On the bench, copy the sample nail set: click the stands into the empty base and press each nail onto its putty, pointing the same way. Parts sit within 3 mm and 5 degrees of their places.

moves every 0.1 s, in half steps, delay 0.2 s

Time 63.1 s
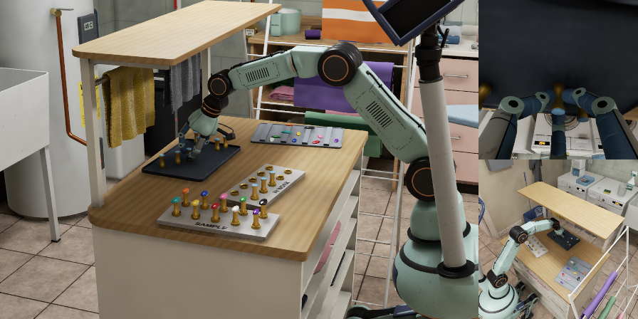C521 R461680729458589517434482427012t500488647i512507648m487508647e565603687

R504488491t500513493i485490490m514492492
R511476481m512493493
R518472464500500496500t500508496i490493494m507496497
R527472448497500492500
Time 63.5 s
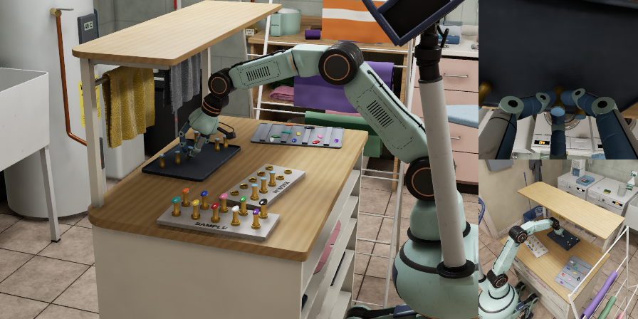C521 R462679728458589517434482427007t500489646i510506646m490506645e566603687

R534476432495500491500i490492494
R540478422496500489500t500509495m508495495
R545478411496500489500
R547482407496500489500t500510495i488490492m510494494
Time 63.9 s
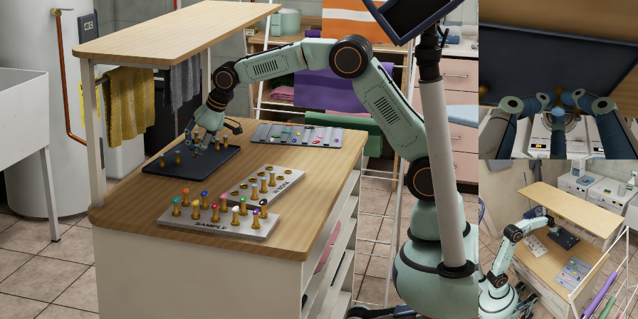C521 R467674718461591515433484428008t500489646i510507646m489506645e571597682

R547486407496500489500t500512494i487489491m511494494
R548486405496500489500i486489490m512494493
R547486407494500489500
R546486409494500489500
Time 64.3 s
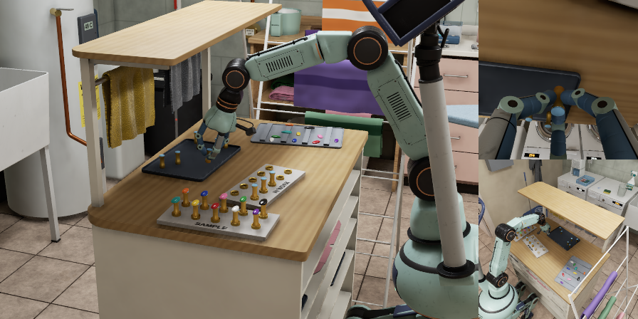C521 R478670697468594513432487428007t500489646i510506646m490506645e580590675

R545488411496500489500
R541490415496498489500
R535494428494500489500
R527496442495500491500
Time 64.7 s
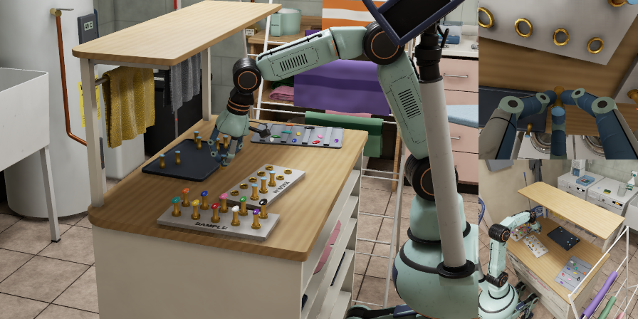C521 R490667675476597510431490429007t500489646i510506646m490506645e588585670

R522502455496500494500
R517504466t500511494i489489492m508495495
R508502482t500509496i491491494m506496497
hold
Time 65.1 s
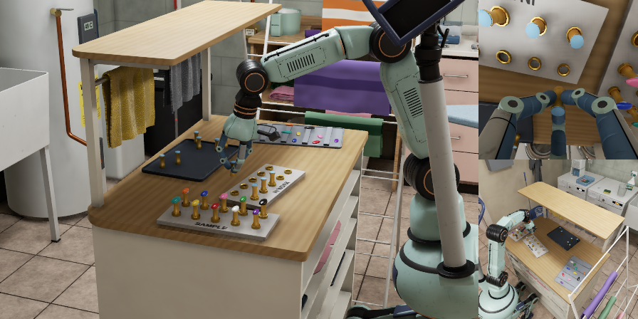C521 R496666663481598508430492429007t500489646i510506646m490506645e591584669

hold
hold
R500518500t500514492i485488489m512493493
R502534501503500499500t500517490i482486486m516491490
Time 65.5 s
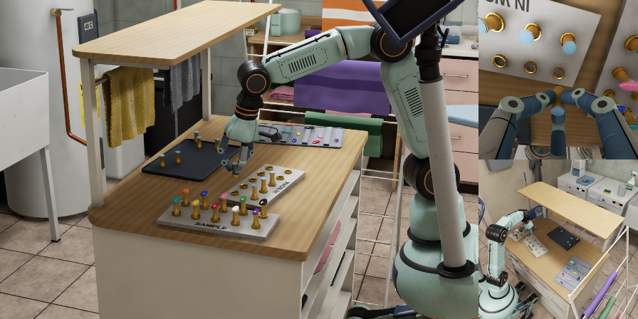C521 R496666662482598507430492429008t500489646i510506646m489506645e591584668

R501540503i481485486
R499538502m515490490
R500528500
R500518500
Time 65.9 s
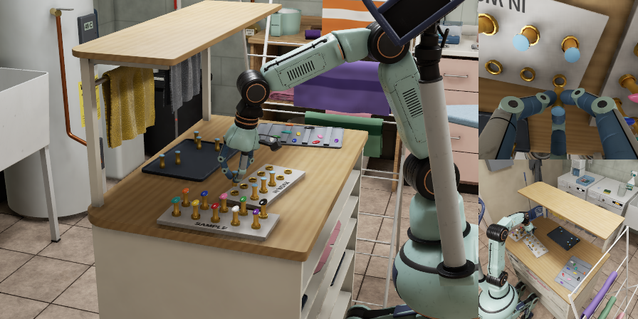C521 R496673662482598508430493429006t500489646i510506646m490506645e589585668

R500514500
R500514500
R500512500
R500512500
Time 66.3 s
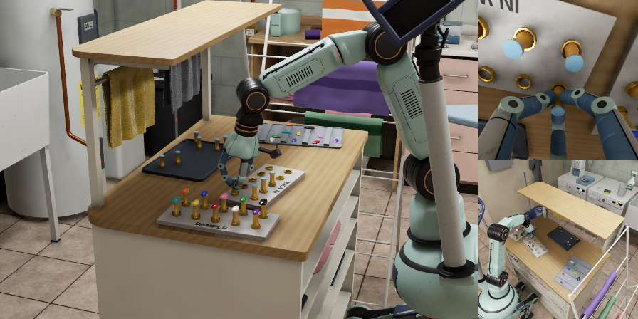C521 R496678662482598508430493429006t500489646i510506646m490506645e588585668

R500512500t501518489i481484484m516490489
R500514500t501520488i478483482m519489487
R500512500501500498500t501522486i476481479m521487484
Rt501523485i475481478m523486483
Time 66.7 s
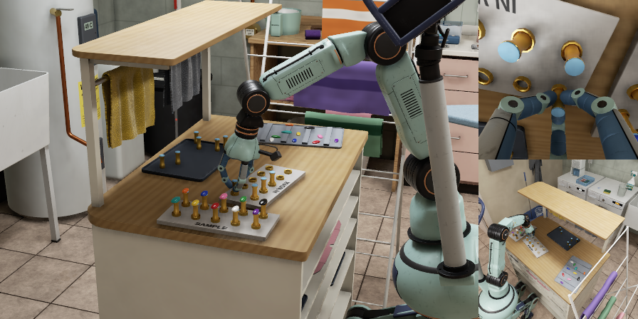C521 R496679662482598508430493429006t500490646i510506646m490506645e587585668

Rt501522485
Rt501522486m522486484
R499510502
R499502502
R500494500
R500494500
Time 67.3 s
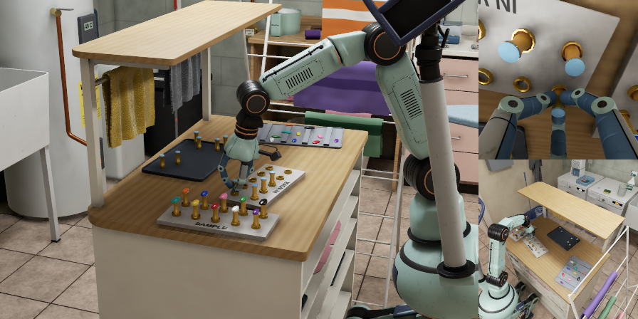C521 R496679662482598509430493429006t500490645i510506645m490506644e587586668

hold
Rt501523485
hold
Rt501518490i480485485m517489489
R502498501t500506497i493494496m506496497
Rt500499500i501500500m499500500
Rt500497500i503501500m497501500
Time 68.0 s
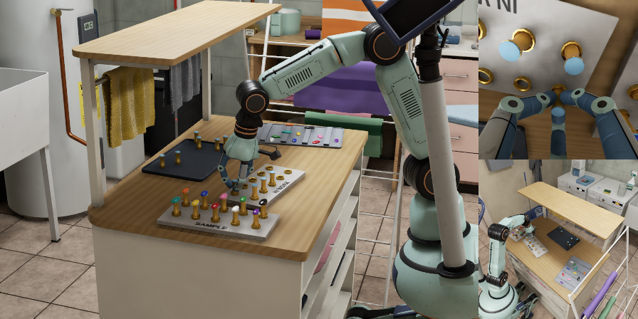C521 R496679662482598509430494429006t500489646i510506646m490506645e587586668

R500494500t500495499i504502499m496502499
R500484500t500485500i512507500m487507500
R498472504t500487501i512507500m488507501
R491460516502500505500i509505501m491505502
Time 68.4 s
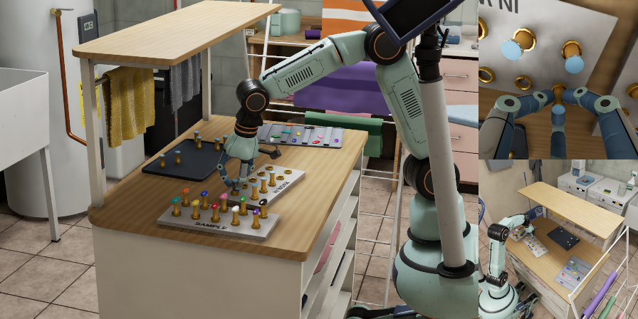C521 R496677662482598509430494429014t500485645i513507646m487508645e588585668

R477454534503500512500m497502501
R459466559504498515500
R446486579504498517500
R440502589504500515500
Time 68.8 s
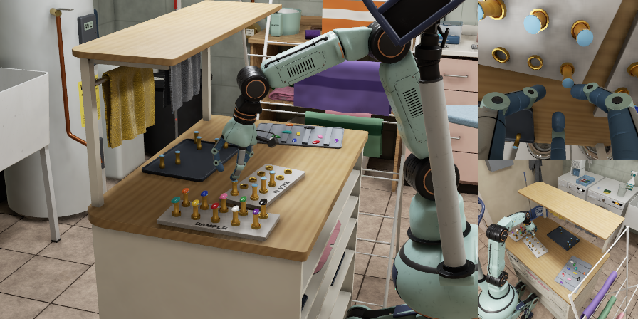C521 R494670665478597510430491429037t500474647i523513646m476514646e590584669

R440510589503500512500
R438512589502500510500
R437510590502500510500
R437506590503500508500
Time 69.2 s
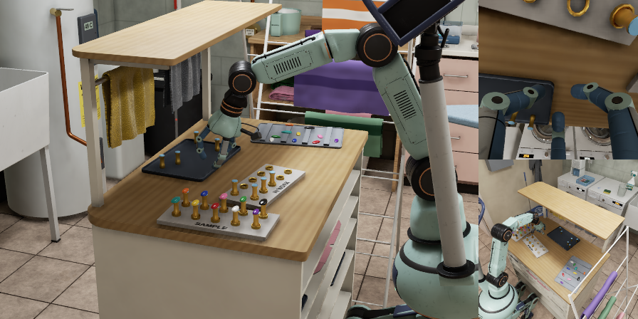C521 R479669686467594512432485428038t500473647i524513646m477514646e584587672

R440504588503500508500
R441504586503502508500
R444502580503502508500
R450502570503500508500
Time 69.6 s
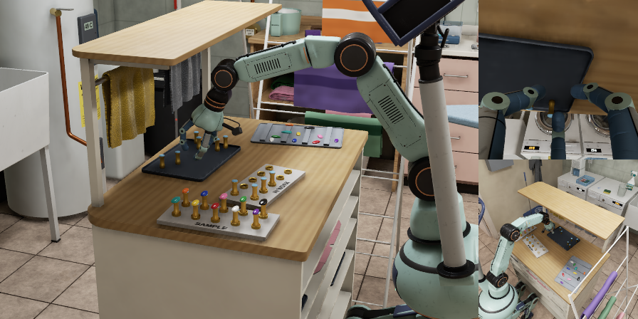C521 R465670706462592513433483428038t500473647i524513646m477514646e573595677

R462502558503500508500
R473504543501500507500
R481508529
R490506513
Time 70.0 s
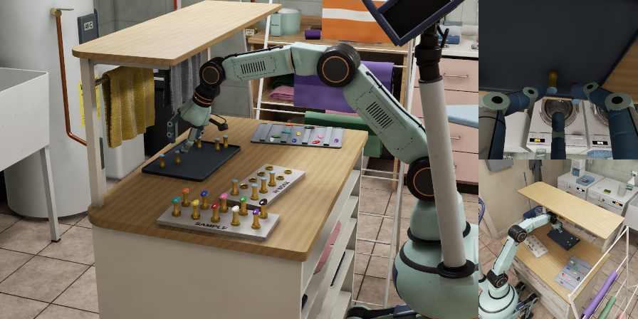C521 R455670720458590514434481428038t500473647i524513646m477514646e564603684

hold
R500498500
hold
R498502499t500505500i496498500m504498500
R498516499
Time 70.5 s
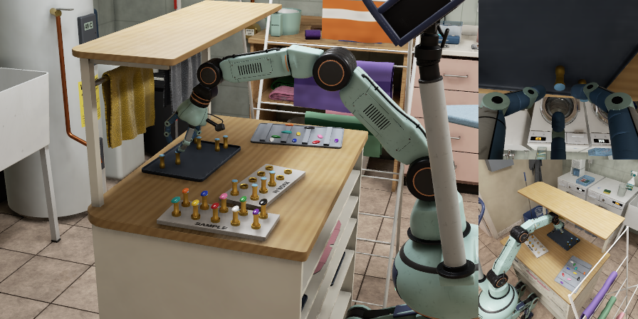C521 R453671723457589514434480428038t500473647i524513646m477514646e562606686

R496530498t500505500i496498500m504498500
R498536499t500505500i496498500m504497500
R498534499t500505500i496498500m504498500
R500524500t500505500i496498500m504498500
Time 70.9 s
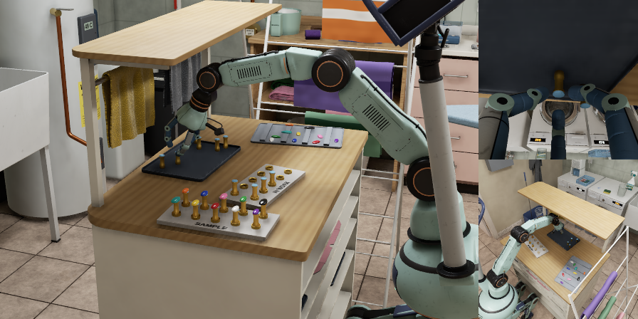C521 R453675723457589514434480428029t500479647i520511647m480512646e561607686

R500514500t500505500i496498500m504498500
R500504500t500505500i496498500m504497500
Rt500505500i496498500m504497500
R500500500t500505500i496497500m504497500
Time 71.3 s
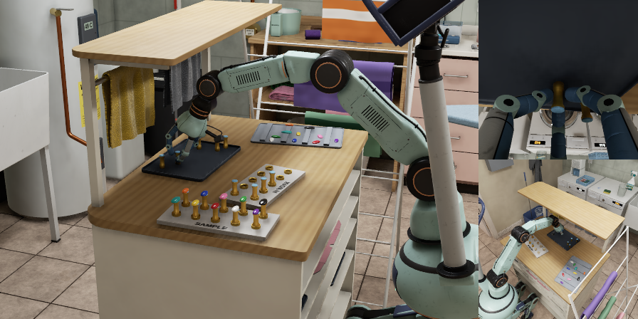C521 R453680723457589514434480428018t500485647i516509647m485509647e560608686

Ri495497500m504498500
Rt500501499i499499499m501500499
Rt500506497i493496496m507496496
Rt500510494i487493492m512493492
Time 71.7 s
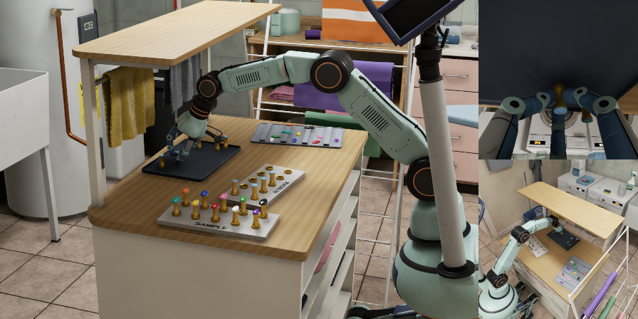C521 R453680723457589514434480428011t500489647i513508648m488507647e560608686

R501498498t500513493i484491490m514492491
R509488495i484490490
R518478493t500508496i489492493m508496496
R534472486499500497500
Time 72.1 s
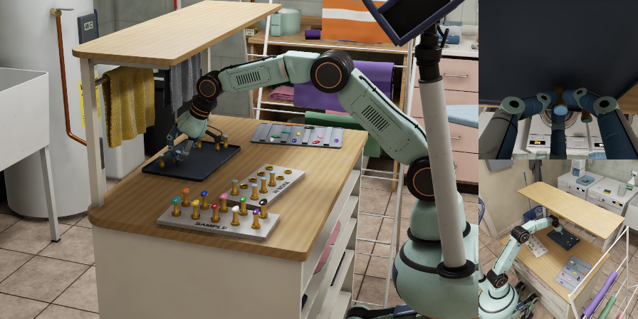C521 R453680722457589514434480428007t500490646i511508646m491505645e560608686

R548472479499500493500
R563474471498500490500
R574476465496500489500i490491494
R585476460496500489500t500509495i488490492m510495495
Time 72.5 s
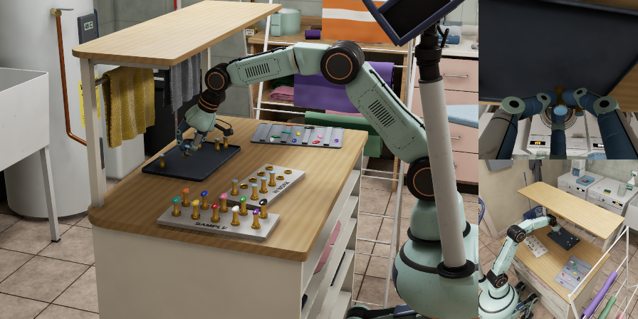C521 R461674719459590514434481428007t500490646i512508646m490505645e566601684

R590480458496500489500t500511494i486490491m511494494
R593484457498500490500t500512494i485489490m512493493
R593486457498500490500m512494493
R593486457496500489500
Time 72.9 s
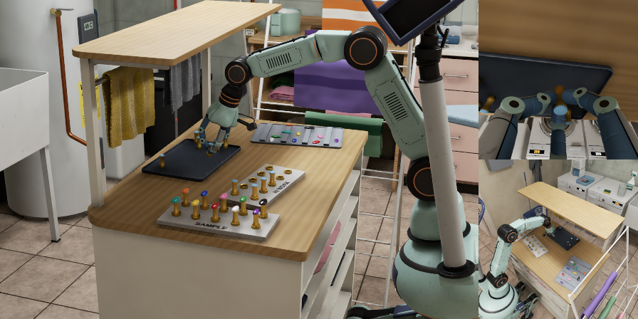C521 R478670711465593512432484428007t500490646i512507646m491505645e580591679

R592486459496500489500
R590490458496500489500
R591492456496500489500
R585494460496500489500
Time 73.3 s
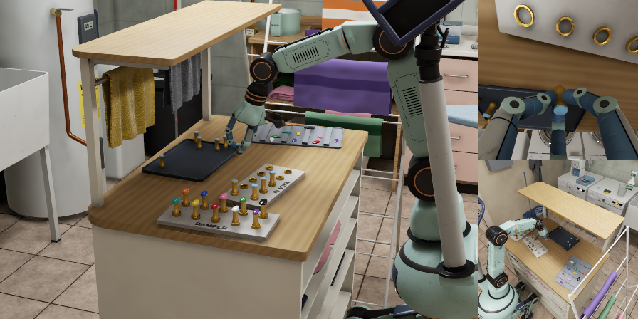C521 R501667701472595510431487429007t500490646i512507646m491505645e596582673

R581494463496500489500
R568498468496500489500
R555500474498500490500
R541502481t500510494i487489491m509495495
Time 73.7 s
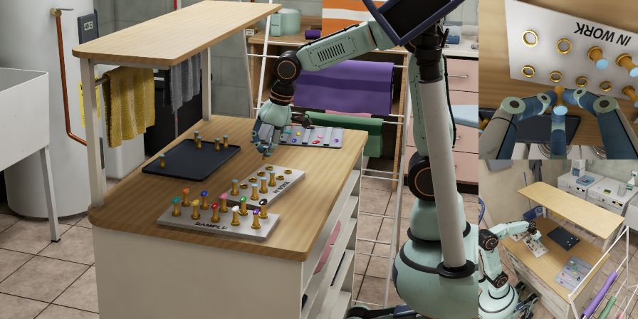C521 R519666693478597508430490429007t500490646i512507646m491505645e612578669

R530504487t500509495i489490492m507496496
R517504492t500508496i489491493m506497497
R505500498498498499500
R500500500m507497497
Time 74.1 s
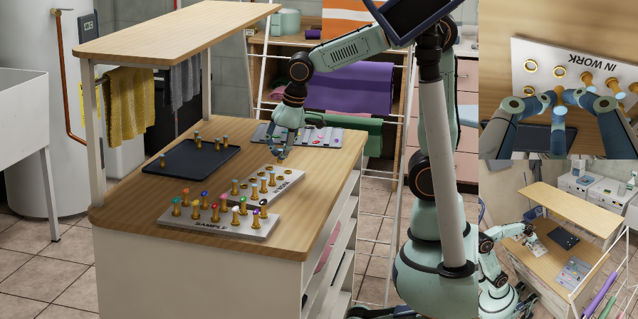C521 R528666689481598507430491429007t500490646i512507646m491505645e620577667

hold
R500504500t500511494i487490491m509495495
R499518502499500497500t500516491i481486486m516491490
R498532504495500496500t501517490i480486485
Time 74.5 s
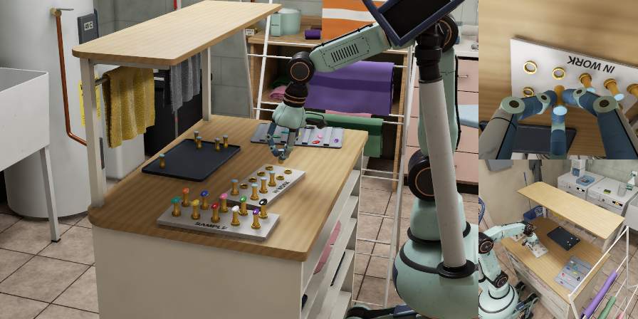C521 R528666689481598506431491428007t500490646i512507646m490506645e620577667

R498538504494500498500m516491490
R498538504496502498500
R499528502
R500520500498500499500
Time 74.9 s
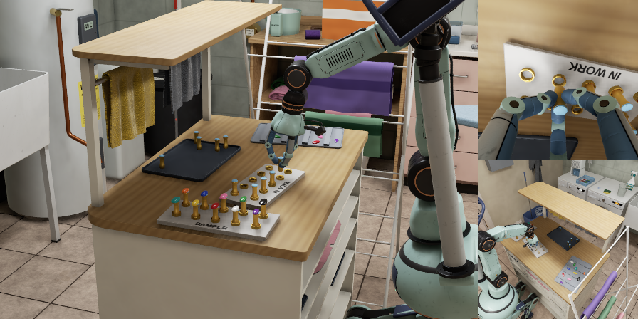C521 R528672689483598504430491429006t500490646i512506646m491505645e616578667

R503514499
R500512500
R500512500
R500512500
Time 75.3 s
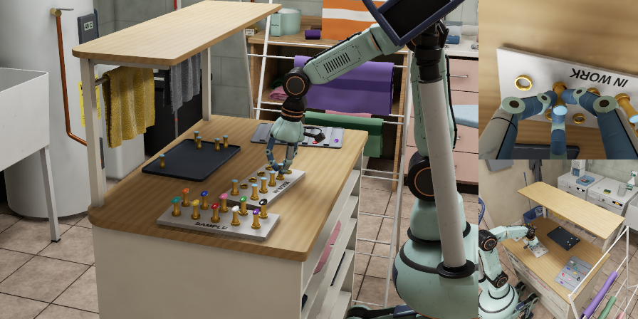C521 R528678689484599503430490429006t500490646i512506646m491505645e614578668

R500512500t501517489i479485484m517491489
R500512500t501519488i476483482m520489487
R500512500t501521486i474482479m522488484
Rt501522486i473482478m523487483
Rt501522486
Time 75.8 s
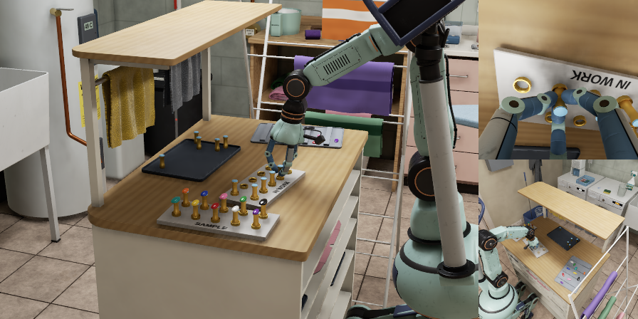C521 R528679690483599503430490429005t500491645i511507645m491505644e613578668

Rt501522486
R500510500
R500502500
R500496500
R500494500
Rt501517490i478484484m517491489
Rt501518490i477484483m518490489
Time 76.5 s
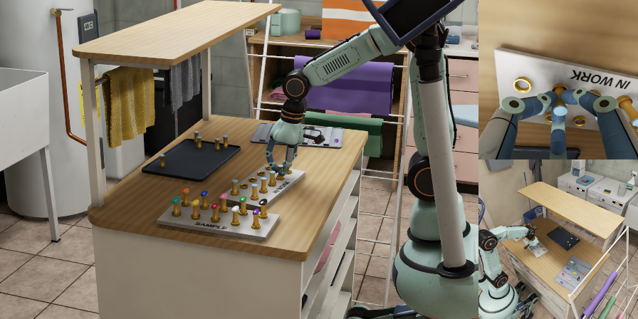C521 R528679690484599502430490429006t500491645i511506645m491505645e613578668

Rt501520488i475483480m520489486
Rt501517490i479486485m517491489
R500500500t500506497i492495496m506497497
R500502500t500499500i501500500m499501500
R500500500t500497500i503501500m497502500
R500496500t500495500i504502500m496502500
R500484500t500484500i512507500m487508501
R498470504m488507501
R490456518501500503500i507504500m491505501
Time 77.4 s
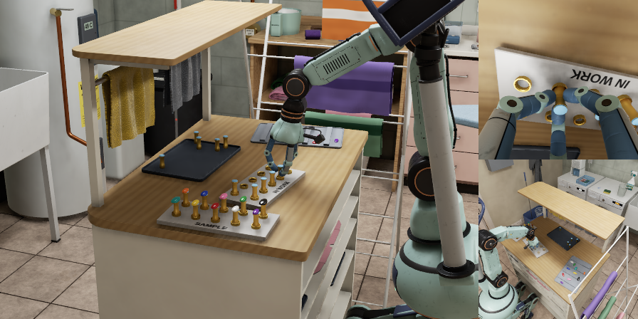C521 R528678690484599503430490429012t500487646i515508646m488507645e613578668

R480450537505500504500t500497500
R468454560508500506500
R456466577509500508500
R450478585509500508500
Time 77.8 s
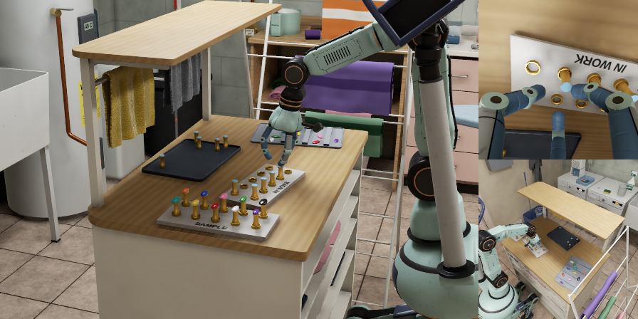C521 R526669694482598504430490429038t500473646i524513646m478513646e615578667

R450486590509502508500
R450492590509502508500
R450498590509500508500
R450504590509500508500
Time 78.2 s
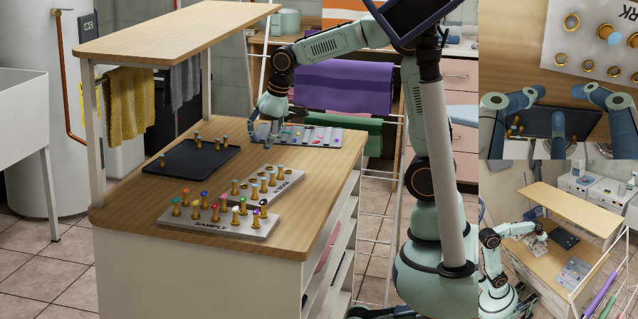C521 R515663712476597510431491429038t500473646i524513646m477513646e606580670

R449506587508502508500
R449510587509502508500
R451516588509500508500
R454518580509500508500
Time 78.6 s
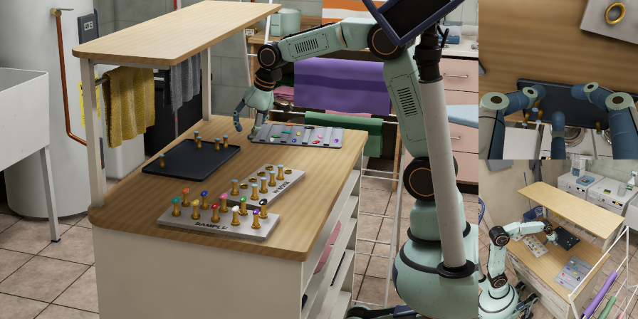C521 R504663731471595516431491429038t500473646i524513646m477513646e594584678

R457516573509500510500
R464516563509500510500
R471516553509502508500
R479518534
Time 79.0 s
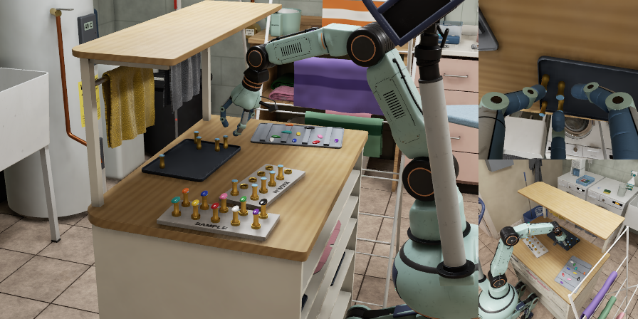C521 R494666747467592521431491428038t500473646i524513646m477513646e584590687

R486516522
R494510513
hold
hold
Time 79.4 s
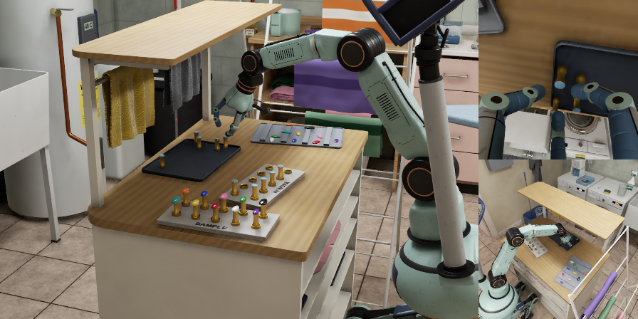C521 R488670758463589525431491428038t500473646i524513646m477513646e579595692

hold
R497518497t500504500i496498500m504498500
R495534496
R496540498t500504500m504498500
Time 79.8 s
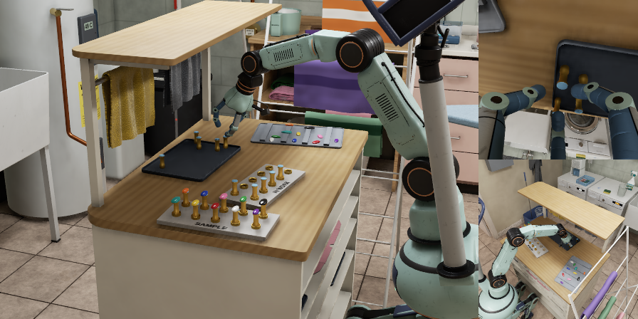C521 R488671759463589525431491428038t500473646i524513646m477513646e579595692

R500534500t500504500i496498500m504498500
R501526498t500504500i496498500m504498500
R501516498t500504500m504498500
Rt500504500i496498500m504497500
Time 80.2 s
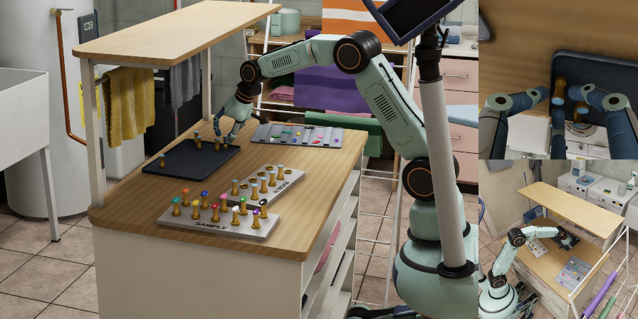C521 R487677758463589525431491428029t500477646i520511646m481511646e577596693

R500502500t500504500i496498500m504497500
Rt500504500i496498500m504497500
Rt500504500i496498500m504498500
Rt500504500i496498500m504498500
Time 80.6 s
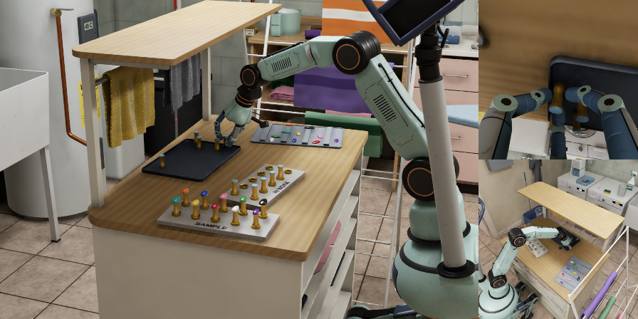C521 R487680758462589525431491428018t500483646i516509646m486508647e576597693

Rt500504500i496498500m504498500
Rt500501499i498498498m503498498
R500498500t500506497i492495495m509495495
R501486498t500511494i486491491m514492491
